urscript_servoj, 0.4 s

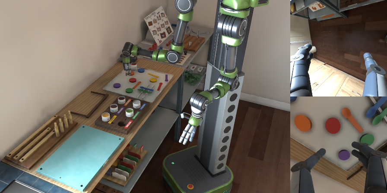R joints 45 3 92 -32 -70 -125, 356 -573 112, 0 0 -100, 10 99 0, 66, tips 0 -42 145, 12 41 147, -12 41 147. L joints 26 -17 120 5 -109 6, 385 357 166, 50 24 -83, -69 -46 -55, 126, tips 0 75 145, 12 -74 147, -12 -74 147. Torso joints 816. Base. Camera 1135 1395 1305, -36 -75 -56, -90 43 0
servoj([0.7871, 0.0465, 1.6067, -0.5537, -1.2234, -2.1781]) # right
rq_move(122) # right
set_thumb([0.000, -0.042, 0.145]) # right
set_index([0.012, 0.041, 0.147]) # right
set_middle([-0.012, 0.041, 0.147]) # right
servoj([0.4523, -0.2995, 2.1021, 0.0839, -1.9048, 0.1103]) # left
rq_move(0) # left
set_thumb([0.000, 0.075, 0.145]) # left
set_index([0.012, -0.074, 0.147]) # left
set_middle([-0.012, -0.074, 0.147]) # left
set_torso([0.816])
set_base([0.000, 0.000, 0.0000])

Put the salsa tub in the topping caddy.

servoj([1.0406, 0.2006, 1.4244, -0.6244, -1.2898, -2.0126]) # right
rq_move(121) # right
servoj([0.4512, -0.2991, 2.1018, 0.0834, -1.9049, 0.1116]) # left
set_base([0.000, 0.000, 0.0005])
